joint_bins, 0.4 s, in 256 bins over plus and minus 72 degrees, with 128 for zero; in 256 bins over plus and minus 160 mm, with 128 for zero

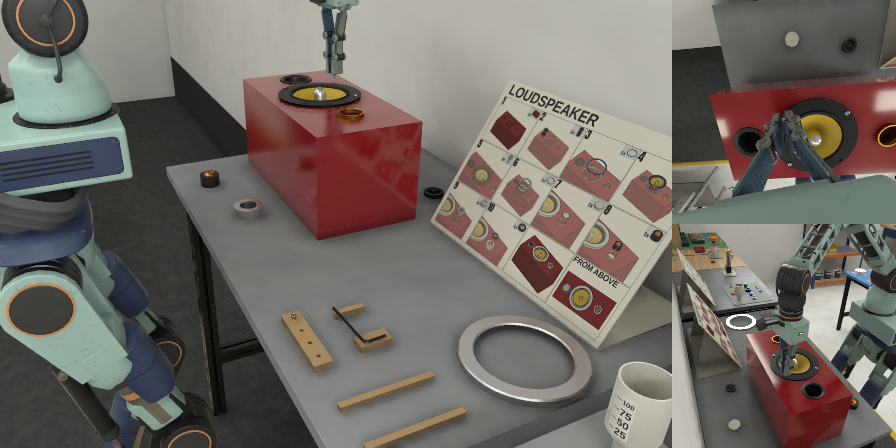R joints 2 43 35 81 -26 63 -153, 571 195 246, 1 0 -100, 18 -98 0, 6. Torso joints 396. Base. Camera 16 -979 549, 38 80 -47, 90 -43 0

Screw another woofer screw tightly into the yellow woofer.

128 128 128 130 128 127 129 1 128 128 128 128
